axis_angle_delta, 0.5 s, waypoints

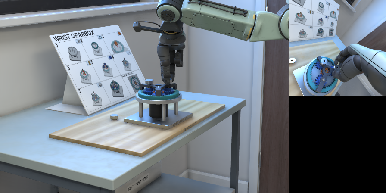R 465 93 145, 0 -2 -100, 55 -84 2, 21, tips 19 35 148, 31 76 150, 7 74 149, -13 52 68. Camera -422 1288 451, 62 -75 -24, -78 -63 -2

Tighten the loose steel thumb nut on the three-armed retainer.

position: -0.2 -0.1 0.0; rotation: 0.01 0.00 1.00 42.1; gripper: 2.8; thumb: 0.0 -0.2 0.0; index: 0.0 0.2 0.0; middle: 0.1 0.5 0.0; ring: 0.0 -0.3 0.7
